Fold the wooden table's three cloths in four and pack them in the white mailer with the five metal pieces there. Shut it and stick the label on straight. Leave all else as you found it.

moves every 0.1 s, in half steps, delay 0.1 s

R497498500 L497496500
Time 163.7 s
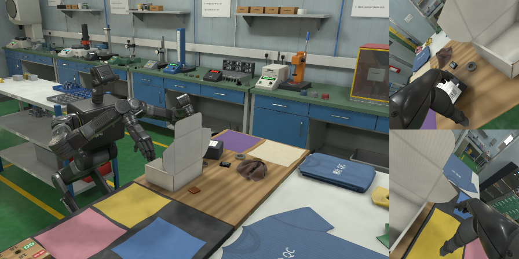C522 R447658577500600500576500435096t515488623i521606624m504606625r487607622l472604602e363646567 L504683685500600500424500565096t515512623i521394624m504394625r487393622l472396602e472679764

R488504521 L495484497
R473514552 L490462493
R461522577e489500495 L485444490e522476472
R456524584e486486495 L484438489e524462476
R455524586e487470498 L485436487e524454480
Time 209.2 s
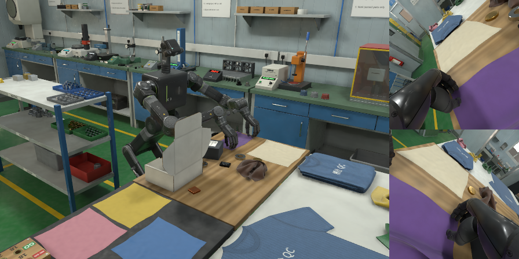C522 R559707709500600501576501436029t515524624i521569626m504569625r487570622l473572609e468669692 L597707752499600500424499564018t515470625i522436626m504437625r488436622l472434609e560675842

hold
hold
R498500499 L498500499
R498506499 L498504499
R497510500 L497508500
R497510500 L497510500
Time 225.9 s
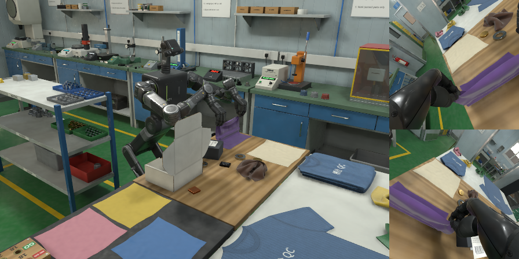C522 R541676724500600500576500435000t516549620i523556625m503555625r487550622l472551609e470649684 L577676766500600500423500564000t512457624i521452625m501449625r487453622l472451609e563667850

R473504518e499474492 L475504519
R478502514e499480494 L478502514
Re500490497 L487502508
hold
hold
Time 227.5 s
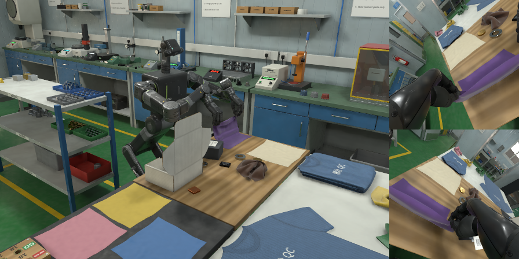C522 R537677728500600500576500435000t516549620i523556626m503555625r487550622l472551609e470644682 L572678770500600500423500564000t512457624i521452625m501449625r487453622l472451609e562666854

R493526503 L491526509
R494526501 L495526507
R496524499501498498500 L496524502500498500500
R500522497 L500522497
R505520493 L505518493
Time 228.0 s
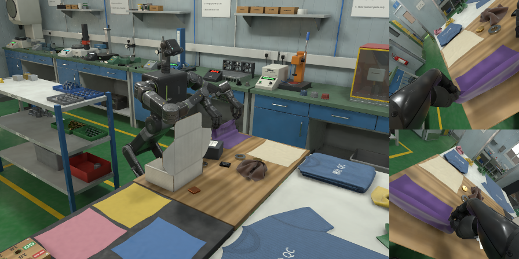C522 R536684729500600500577500436000t516549620i523556626m503555625r487550622l472551609e469647682 L571684771500600500423500564000t512457624i521452625m501449625r487453622l472451609e559668859

R512518486 L512516489
R517516483 L518516485
R518516481 L520516482
R521514480 L521514480
R520514482 L520514482
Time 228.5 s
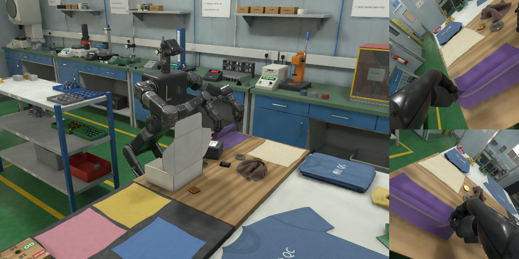C522 R540688726500600501578500437000t516549620i523556626m503555625r487550622l472551609e468650682 L575688769500600500423500563000t512457624i521452625m501449625r487453622l472451609e559670857

R517514483e500498500 L517514483
R516516484 L516514484
R516516484 L516516484
R516516484 L516516484
R516516484 L516516484
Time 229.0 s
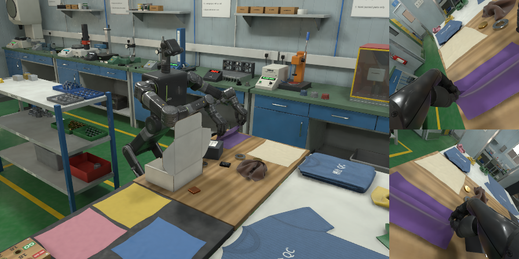C522 R544693722500600501578500437000t516549620i523556626m503555625r487550622l472551609e467650682 L579693765500600500423500563000t512457624i521452625m501449625r487453622l472451609e559672854

R516516484 L516514484
R515518486 L515516486
R514518488 L514518488
R514520488 L514520488
R514520488 L514520488
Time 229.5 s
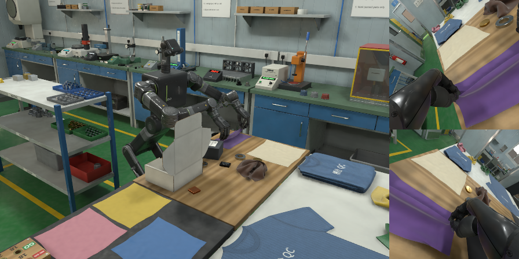C522 R549697718500600501578500437000t516549620i523556626m503555625r487550622l472551609e468652683 L584697761500600500423500563000t512457624i521452625m501449625r487453622l472451609e558674851

R512520486 L514520488
R512520486 L512520486
R511520488 L511520488
R510518490 L510516490
R506512495 L506512495
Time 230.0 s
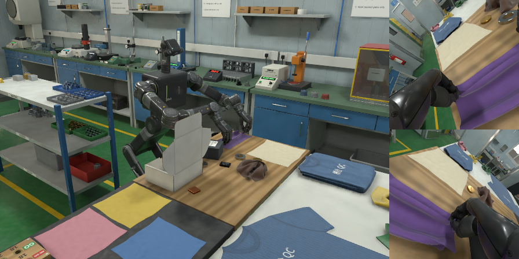C522 R553703715500600501578500437000t516549620i523556626m503555625r487550622l472551609e468655684 L588703758500600500423500563000t512457624i521452625m501449625r487453622l472451609e558676848

R502506497 L502506497
hold
hold
hold
R497486500 L497484500
R496472499 L497470500
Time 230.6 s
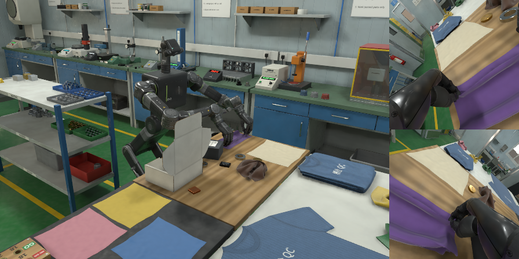C522 R553705714500600501578500437000t516549620i523556626m503555625r487550622l472551609e468655685 L588705757500600500423500563000t512457624i521452625m501449625r487453622l472451609e557677848

R494456501e505474493 L496456502
R494452501 L493452503501500498500e515480496
R493450503 L491450503
R491452503 L492450504
R488454506499500502500 L491456506
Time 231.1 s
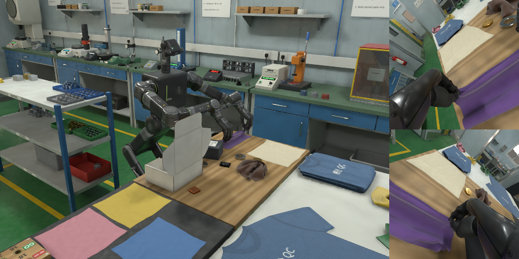C522 R553696715500600501578500437000t516549620i523556626m503555625r487550622l472551609e469650683 L588696757501600500423501563000t512457624i521452625m501449625r487453622l472451609e560673847

R488456506 L490456508
R487462508 L486460510
R486464510 L485462511
R481466513 L478466514
R473466518 L475468519
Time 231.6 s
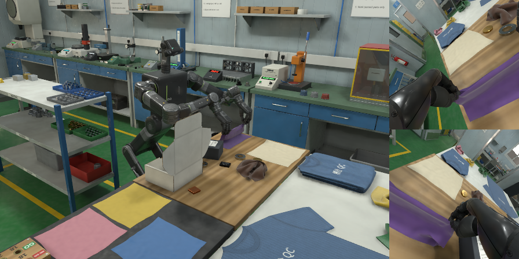C522 R551687716500600500578500437000t516549620i523556626m503555625r487550622l472551609e469646683 L586686759501600500423501563000t512457624i521452625m501449625r487453622l472451609e562670847

R467470523 L467468523
R464470526e501484496 L464470526
R463476528 L463476528
R463482528 L463482528
R463492528 L463490528502500501500
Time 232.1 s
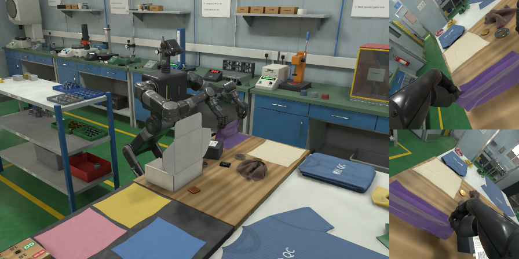C522 R544680722500600500577500437000t516549620i523556626m503555625r487550622l472551609e469643682 L579680765501600500423501563000t512457624i521452625m501449625r487453622l472451609e562668850

R463500528502500501500 L463500528
R463508528 L463506528502500504500
R463512528502500504500 L463512528502500504500
R464516526502500504500e500506503 L466516525502500504500
R466518525502500504500e500494500 L468518524503500502500
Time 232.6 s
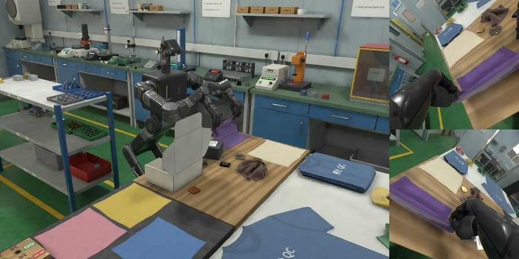C522 R536680729499600501577501437000t516549620i523556626m503555625r487550622l472551609e469645682 L570680772499600501423499563000t512457624i521452625m501449625r487453622l472451609e561668857

R470522523502500504500e499486494 L471520521503500502500
R472526519502500504500e501494498 L471524521505500503500
R476530517504500505500 L475532519
R477532516 L479532517502500504500
R482532512 L484530513
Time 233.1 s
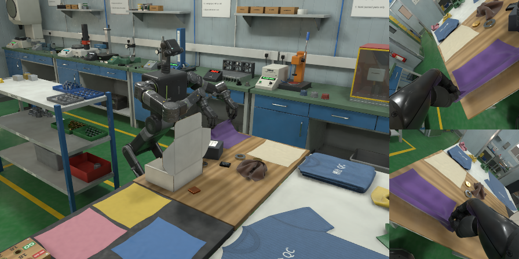C522 R529686734496600503577505437000t516549620i523556626m503555625r487550622l472551609e469645682 L564686777497600504423495563000t512457624i521452625m501449625r487453622l472451609e558668863

R487524508502500501500t505529482 L487522508502500501500
R492514504 L492514504502500501500
hold
hold
hold
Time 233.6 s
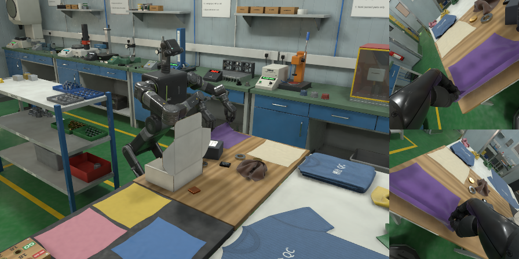C522 R526692737494600504577507437000t516549621i523556626m503555625r487550622l472551609e469648683 L561692780495600505423493563000t512457624i521452625m501449626r487453622l472451609e555669866

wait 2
R501492496 L503492495
R506488492500502497500 L508488489498502499500
R512484486498502496500 L515484481498502496500
R515486481496504495500 L519486479496504495500
R519486479t505529481 L525488478496502495500
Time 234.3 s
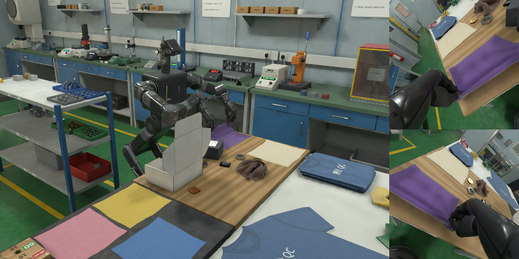C522 R528690735496600503577505436000t516549621i523556626m503555625r487550622l472551609e469647682 L564690777496600504423495564000t512457624i521452625m501449625r487453622l472451609e557669864

R521490480498502496500 L525490478
R522492479498500496500 L526492477498500496500
R524494476498500496500 L524494476
R527496475498500496500e498488496 L526496477498500496500
R527496475498500496500 L526496477497500498500
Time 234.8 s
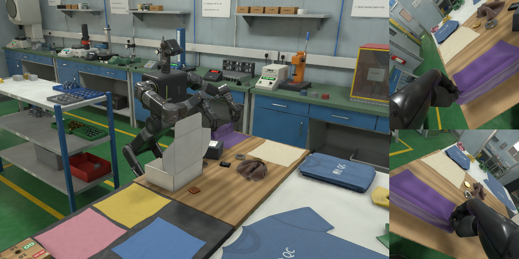C522 R533688730498600501576502435000t516549621i523556626m503555625r487550622l472551609e468646682 L570688772499600502424498565000t512457624i521452625m501449625r487453622l472451609e558670860

R526500477 L525498478497500498500
R523502477 L525502478
R523508477498500499500 L525506478
R525512478 L523512477
R524520480 L522516479
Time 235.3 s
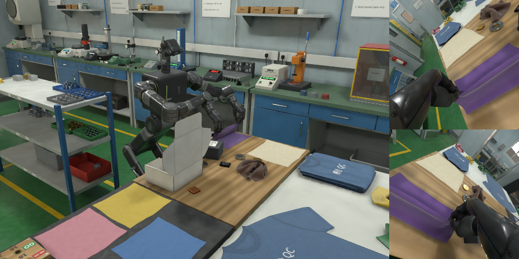C522 R541689724500600500576500435000t516549621i523556626m503555625r487550622l472551609e468645681 L577689766499600500424499565000t512457624i521452625m501449625r487453622l472451609e559671854

R521520480 L521520480
R518522481 L520522482
R517520483 L519522484
R516524484 L516522484
R516524484 L516522484
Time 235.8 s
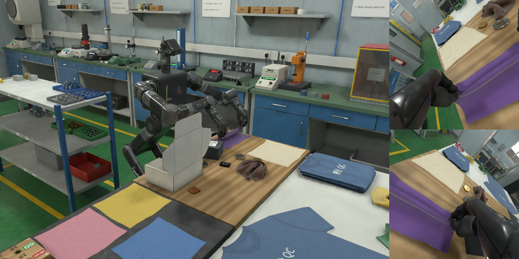C522 R546695719500600500576500435000t516549621i523556626m503555625r487550622l472551609e468648682 L582695762499600500424499565000t512457624i521452625m501449625r487453622l472451609e559674851

R515526486 L516524487
R515526486e502508504 L515526486
R512530489e502508504 L514530488
R511530488 L511530488
R509526491 L509526491
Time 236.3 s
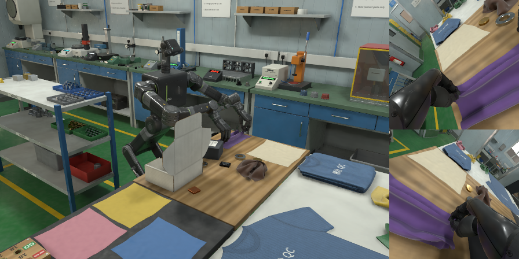C522 R550701716500600500576500435000t516549621i523556626m503555625r487550622l472551609e469649683 L586701758499600500424499565000t512457624i521452625m501449625r487453622l472451609e558676849

R505520493 L505520493
R502510497
hold
L497498500
hold
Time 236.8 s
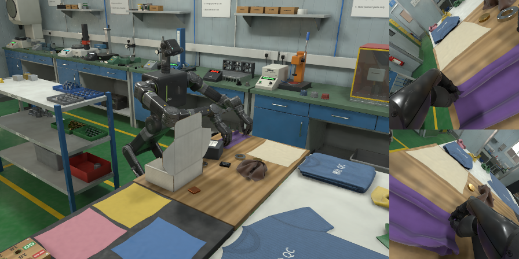C522 R552705715500600500576500435000t516549621i523556626m503555625r487550622l472551609e469652684 L588705757500600500424500565000t512457624i521452625m501449625r487453622l472451609e557677848

hold
Rt504525484i497480490m501490495r500501500l500502500 L500498500t508464479i497520489m504510494r500498500l500498500
R500500497t502506496i498492496m501500499r500509501l498509501 L501498498t505484492i499502499m503500498r500489501l499491501
R501500496t500484502i498507499m501511500r500513500l499513500 L502498497t503510500i500486501m501487500r500484501l499481501
Rt499475504i499512500m501514501r500517500l500515500 L503498495t502519501i500481501m500487500r500484500l500480500
R502498497t500472504i498513500m500514500 L502498497500502497500t504522501i499479499m500484499r501491499
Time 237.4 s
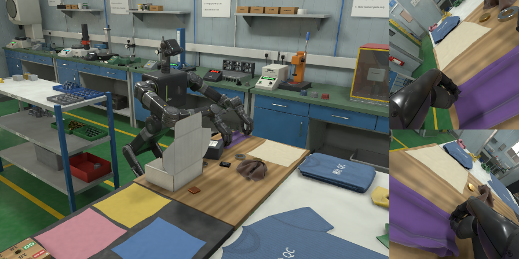C522 R552706714500600500576500435001t515544621i521559625m504560625r487560622l471561610e469652684 L588706757500600500424500565000t513459623i521445626m504442625r487442622l471438610e557677848

Rt500484502i499509500m500507500r500508500l501508500 L501496496t501515501i499487499m500491500r500491499l501493499
R502496497500502500500t500495500i499503500m500502500 L500496497t500505500i500496499m500496500r500494500
Rt500501500m500499500 L501496496l501499500
R501498496i501499500 L502498497t500499500
R501498496 L502498497t500499500
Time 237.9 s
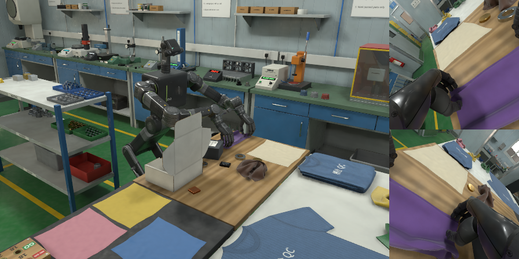C522 R553706714500600500576500435031t515523624i520570625m504570625r487570622l472571610e469652684 L589706756501600500424500565032t515477624i521430625m504430625r487431622l472428609e557677847

R501498496 L502498497
R502498497 L501496496
hold
hold
hold
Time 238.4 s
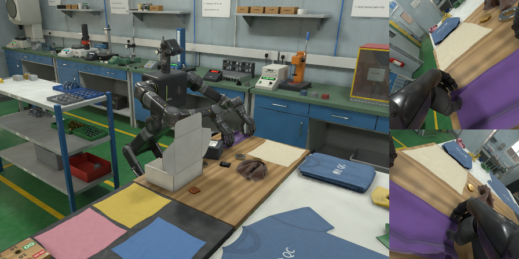C522 R554706713500600500576500435030t515524624i521569625m504570625r487570622l472571610e469652684 L590706755501600500424500565031t515476624i521430625m504430625r487431622l473428609e557677846

R496486499 L497486500
R497474498501498498500 L497474500
R498460499 L496460502500498500500
R496456502 L492458504e514482498
R486454510 L486456510
R477460516e499478492 L479460517
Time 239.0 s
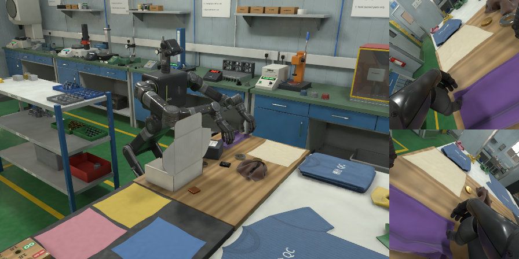C522 R554700713501600500576500435030t515524624i521569625m504570625r487570622l472571610e469649683 L590700755500600500424500565031t515476624i521430625m504430625r487430622l473428609e559675846

R475468519e497480493 L473468518
R476478517 L474476516
R483488510 L485488511
hold
L497498500
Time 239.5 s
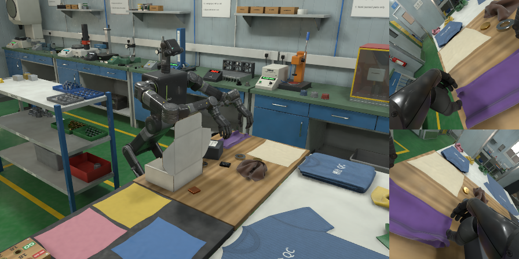C522 R549693717501600500576500435030t515524624i521569625m504570625r487570622l472571610e468646682 L585693759501600500424501565031t515476624i521430625m504430625r487430622l473428609e560673849

hold
hold
hold
R498514499 L498514499500500503500
R500530497502500501500 L498530499
R501544496 L501542498
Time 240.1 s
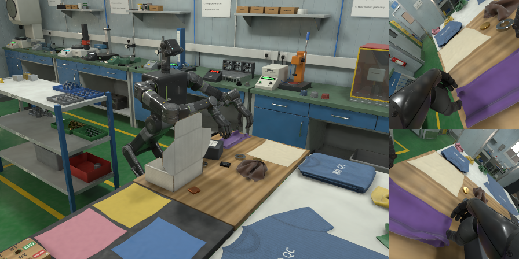C522 R549694717501600500576500435030t515524624i521569625m504570625r487570622l472571610e468646682 L585694759500600500424500565031t515476624i521430625m504430625r487430622l473428609e560673849

R501542496500498503500 L501540498
R501542496 L501540498502498501500
R501538496502500501500 L498538499
R498526499 L500524500
hold
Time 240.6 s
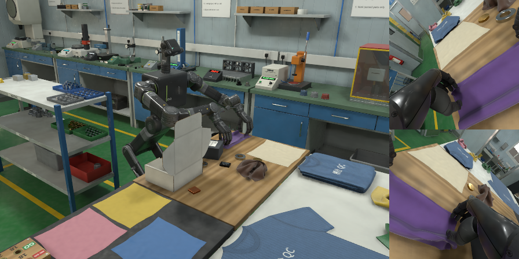C522 R550705716498600501577502436030t515524624i521569625m504570625r487570622l472571610e468651683 L586704759498600501423498564031t515476624i521430625m504430625r487430622l473428609e557676850

L498498499
hold
R498498499
R498498499
hold
hold
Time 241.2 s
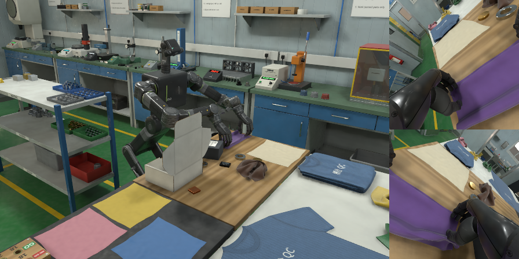C522 R550706716499600502576502436030t515524624i521569625m504570625r487570622l472571610e468652683 L586706759498600501423498564031t515476624i521430625m504430625r487430622l473428609e557677850

hold
R497500500 L497498500
R497504500 L497504500
R497508500 L497506500
R498508499 L498508499
L498504499
R497504500 L497504500
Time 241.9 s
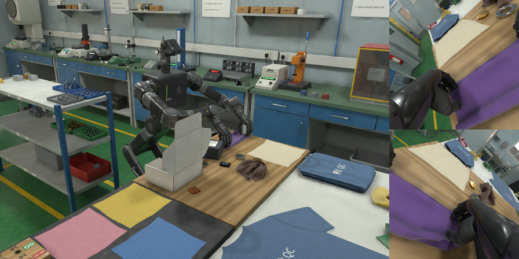C522 R550707716499600502576502435030t515524624i521569625m504569625r487570622l472571610e468653683 L586707759498600501423498564031t515476624i521430625m504430625r487430622l473428609e557677850

Rm500501501 L497504500
Ri499501501 Li500501501
Rt500501500r500498500l500499500
Rt500506499i500498500m500499500r500495500l500496500
Rt501511498i500495499m500498500r500495500l500495500 L497504500i499500500
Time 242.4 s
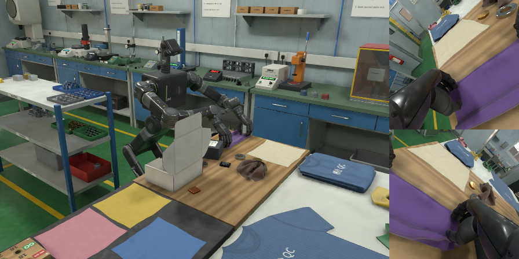C522 R550707716499600501576502436029t515524624i521569626m504569625r487569622l472571610e468653684 L586708759499600501423499564030t515476624i521431626m504431625r487430622l473428609e556677850

Rt500509498i500496499r500496500
Rt500496501i500502500m500502501r500504500l501504500
Rt499492502i500504501
Ri500505501
Ri500504501m500503501
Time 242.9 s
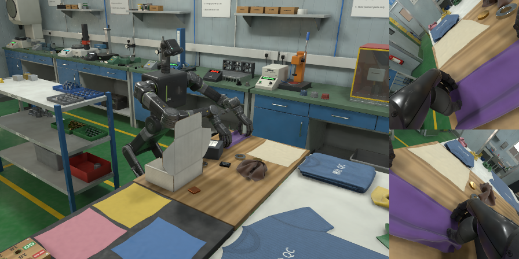C522 R550707716499600501576502436026t515526624i521567625m504568625r487569622l473571610e468653684 L586708759499600500423499564030t515476624i521431625m504431625r487430622l473428609e556677850

R496504499t500495500i500508501m500507501r500503500l500504500 Lt500504500i500495500m499494501r500495500l500496500
R494502501t500490500i500514500m500514501r500509500l500509500 L495504504t500510500i501487500m499487501r500489500l500490500
R492504501t500485500i500521500m500521501r500513500l500514500 L494504505t500515500i501479499m499479500r500487500l500485500
R492504501t500483500i500526498m500526499r500517500l500516499 L494504505t500518500i501474498m500473499r500485500l500487499
R492504501t500480499i500528496m500529497r500517500l500515497 L492504504t500519500i500475498m500470498r500482500l500488498
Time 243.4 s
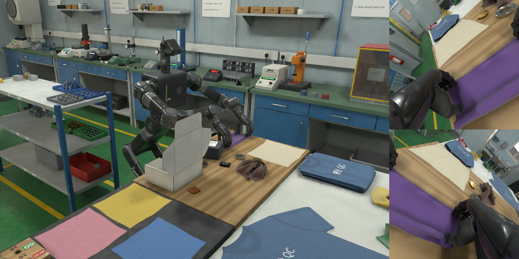C522 R549707717499600501576501436053t515515625i521584626m504581625r487580622l473584610e468653683 L585708759499600501423499564055t515487624i521416625m503418625r487419622l472415610e556677851

R492504501t501475498i500517498m500532496r500517499l500514495 L492502504t500519500i500484500m501468496r500481500l500488496
R492500504t501474496i500507501m500519498r500513499l500511495 L492502504t500514499i499497501m501474495r500488499l500489496
R492498504t501480494i500499502m500506500r500510500 L492502504t500512498i500500501m501486498r500492499l500491496
R491500506t500495499i500497502m500492503 L491500506t500507498i500501501m500507503r500496500
R491502506t499505502m500490503 L490500508t500503499m500514505
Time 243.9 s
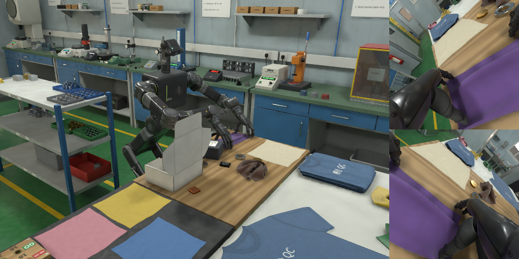C522 R548708717499600502576502436096t516482621i521605624m504613623r487603622l472601604e467654683 L584708760499600501423498564096t515510624i521396625m504381621r487398621l472399604e556677852

R492504504t499509503 L491500506t500499501i500502501m500513504
R491504503m500494501 L491502503t500492502i500504501r500504500l500502501
R489506505t500503501m500493501 L491504503t500478504i499511502m500509501r500507500l500505502
R489504505m500492502 L489504505t501471504i499515503m500511501
R489504505m500492502 L491504506t501482503i500511502m500509501
